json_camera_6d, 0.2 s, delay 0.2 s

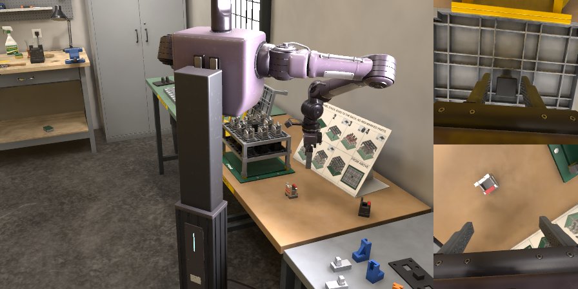R 364 58 1709, 1 92 40, 17 -40 90, 110. L 201 -219 2313, 83 32 46, -34 -37 86, 50. Base. Camera 906, -2 -91 -41
{"right": {"position": [0.364, 0.058, 1.709], "rotation": [-0.986, -0.058, 0.157, 0.167, -0.396, 0.903], "gripper": 0.110}, "left": {"position": [0.201, -0.219, 2.313], "rotation": [-0.446, 0.872, 0.200, -0.340, -0.372, 0.864], "gripper": 0.050}, "base": [0.000, 0.000, 0.000]}

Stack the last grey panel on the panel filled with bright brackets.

{"right": {"position": [0.362, 0.058, 1.708], "rotation": [-0.986, -0.057, 0.157, 0.167, -0.396, 0.903], "gripper": 0.110}, "left": {"position": [0.199, -0.219, 2.313], "rotation": [-0.446, 0.872, 0.201, -0.342, -0.373, 0.862], "gripper": 0.017}, "base": [0.000, 0.000, 0.000]}
